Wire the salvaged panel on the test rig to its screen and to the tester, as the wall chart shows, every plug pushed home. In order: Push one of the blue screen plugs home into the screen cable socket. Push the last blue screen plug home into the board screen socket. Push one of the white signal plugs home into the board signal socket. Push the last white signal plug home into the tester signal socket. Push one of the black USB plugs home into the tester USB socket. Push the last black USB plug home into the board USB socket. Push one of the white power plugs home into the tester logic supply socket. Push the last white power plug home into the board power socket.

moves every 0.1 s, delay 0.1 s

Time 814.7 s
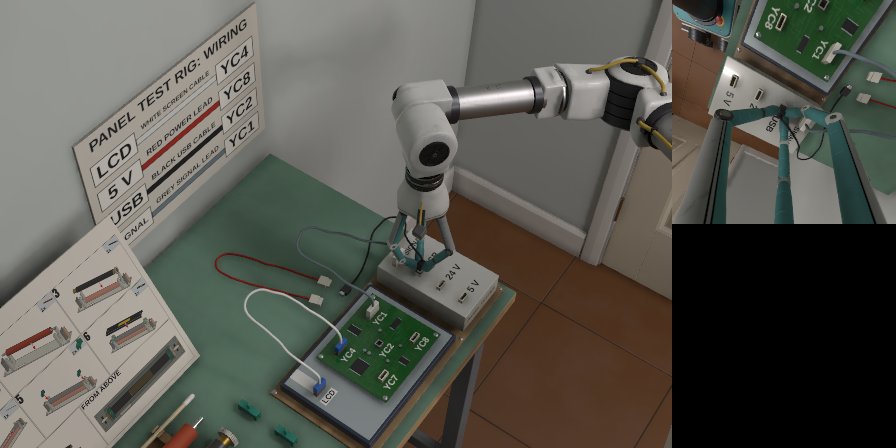C551 R532841501502600499422503562006t500486699i505504699m494504700e614773531

hold
hold
hold
hold
hold
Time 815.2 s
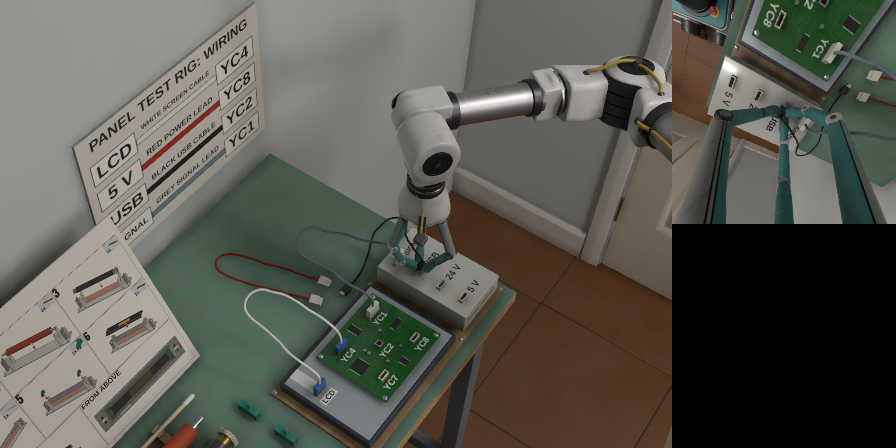C551 R531841501502600502422500563006t500486700i505504699m494504700e613773531

hold
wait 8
R500500498
hold
hold
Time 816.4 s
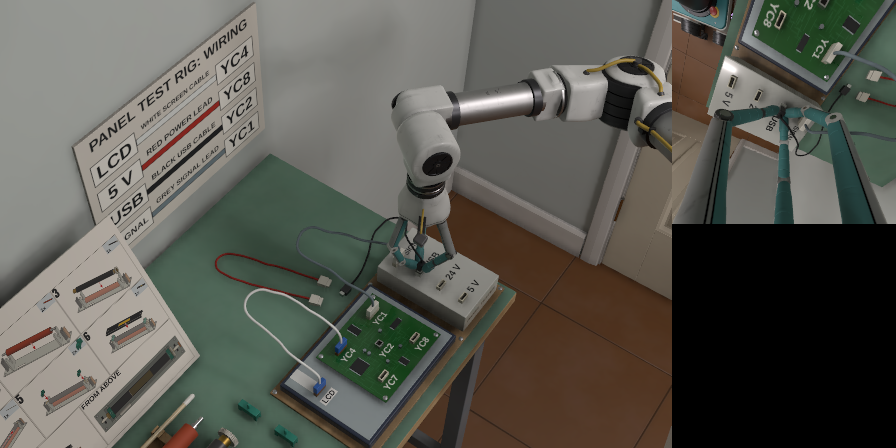C551 R531841501502600502422500563006t500486700i505504699m494504700e613773531

R500501498
hold
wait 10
R500500498502500499500
R499500497
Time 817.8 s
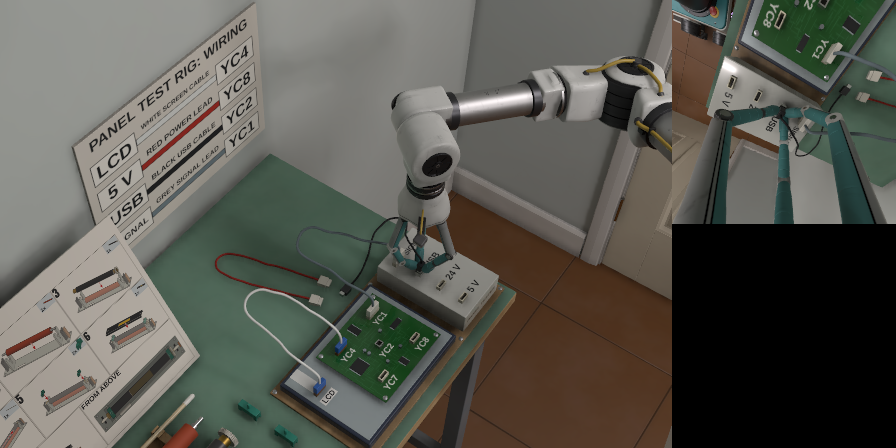C551 R531841501502600502422500563006t500486700i505504699m493504700e613773531

R499500497504500498500
R499500497504500498500
R500500498503500498500t500501500i501499500m501500499
Rt500502500i502498500m502499498
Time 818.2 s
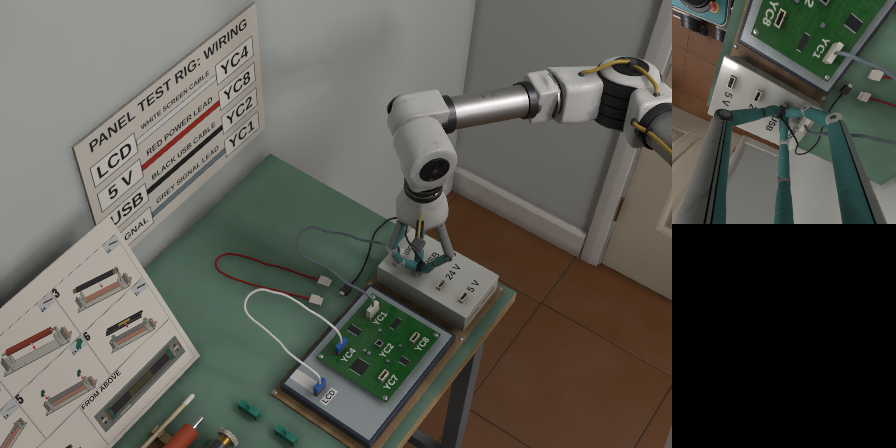C551 R531841501504600506422500563006t500486700i505504699m493504700e610773530

R500500498t500504500i502496500m503499498
Rt500506499i502495500m504497498
Rt500507498i502494500m504496499
Rt500508497i501494500m504494499
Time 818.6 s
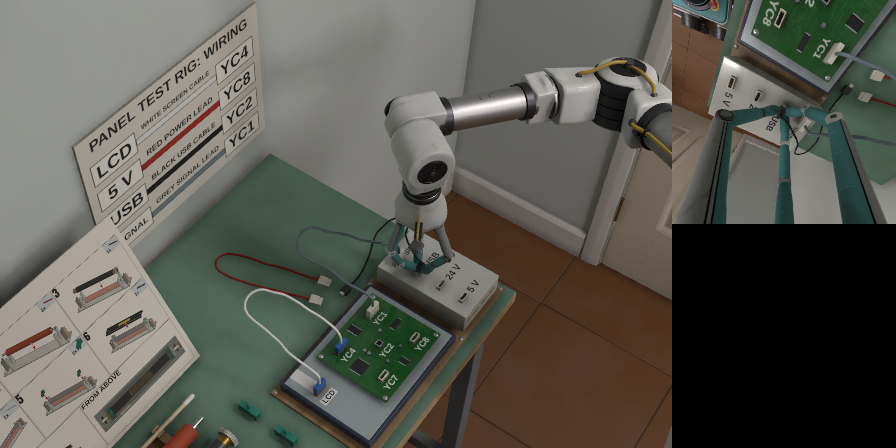C551 R531841500505600506422500563007t500485700i507504700m495505699e610773530

hold
Rt500510499i492497496m503495498
Rt500515498i488496493m504492496
Rt500518497i487495492m505490494
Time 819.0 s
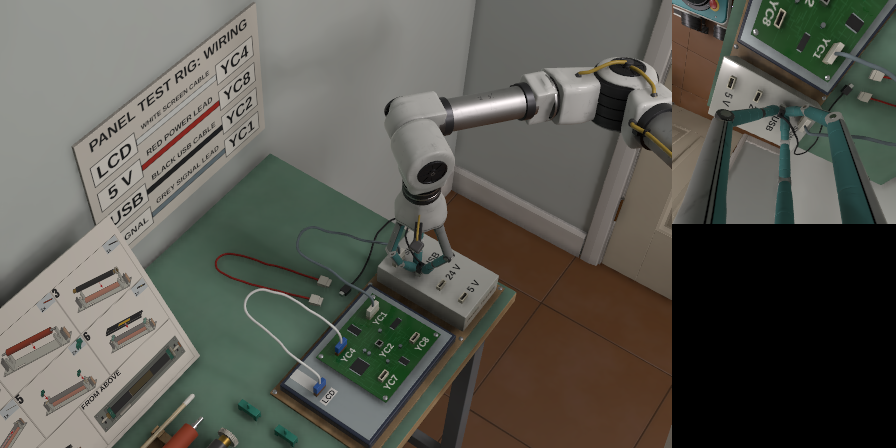C551 R531841500505600506422500563005t500486701i505504699m495505699e610773530

Rt500521495i486493492m508487493
Rt500524492i487490492m511485492
Rt500527489i490488494m515484491
hold
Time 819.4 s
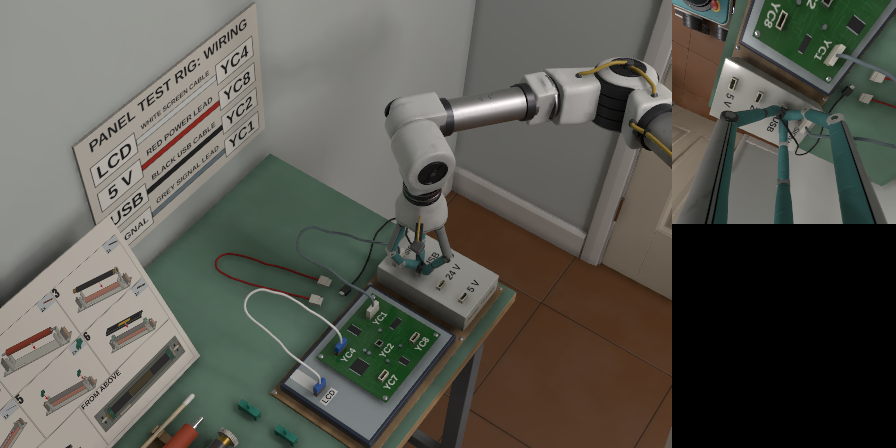C551 R532841500505600506422500563004t500488702i501505696m493503698e610773530

hold
Rt500506496i502497501m507497499
Rt500509494m511496499
Rt500511493i501496501m515494498
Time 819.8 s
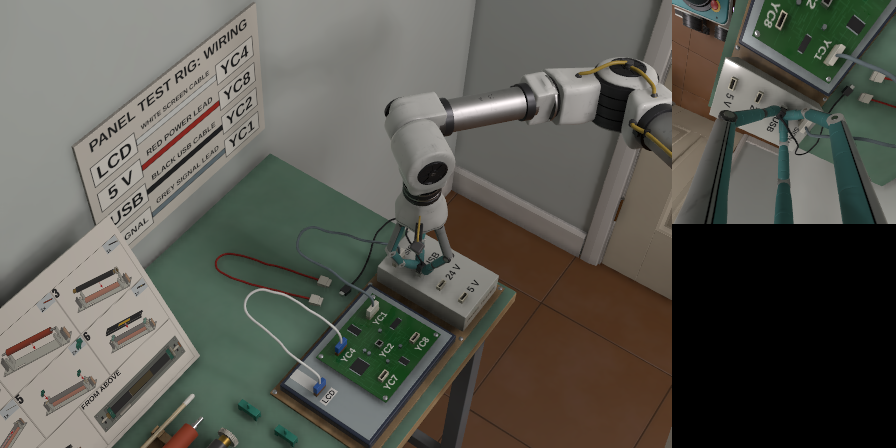C551 R531841500505600506422500563006t500487700i503506698m494505699e610773530

Rt500516493i500492501m517491496
Rt500518494i497489500m517486493
Rt500519496i496492498m515481490
hold
